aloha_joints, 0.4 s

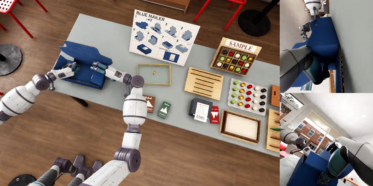R joints 47 24 -24 70 126 -70 -90, 737 -66 923, 11 83 -54, 6 54 84, 106, tips 21 -6 153, 30 121 155, 6 121 154. L joints 30 33 -29 96 59 -12 -86, 778 157 845, 91 4 -40, -16 95 -27, 0, tips 25 -50 133, 31 -68 136, 8 -56 78. Torso joints 519. Base. Camera 377 -411 1936, 29 6 -96, 29 -96 2
[0.532, 0.569, -0.513, 1.682, 1.021, -0.211, -1.503, 0.00, 0.025, -0.050, 0.133, 0.031, -0.068, 0.136, 0.008, -0.056, 0.078, 0.828, 0.418, -0.424, 1.226, 2.191, -1.229, -1.571, 0.89, 0.021, -0.006, 0.153, 0.030, 0.121, 0.155, 0.006, 0.121, 0.154, 0.519, 0.000, 0.000, 0.000]

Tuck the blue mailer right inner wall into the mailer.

[0.552, 0.589, -0.570, 1.660, 1.059, -0.127, -1.541, 0.00, 0.027, -0.064, 0.125, 0.030, -0.054, 0.127, 0.008, -0.056, 0.079, 0.831, 0.408, -0.421, 1.216, 2.196, -1.232, -1.578, 0.88, 0.021, -0.003, 0.153, 0.031, 0.121, 0.155, 0.006, 0.120, 0.154, 0.519, 0.000, 0.000, 0.000]
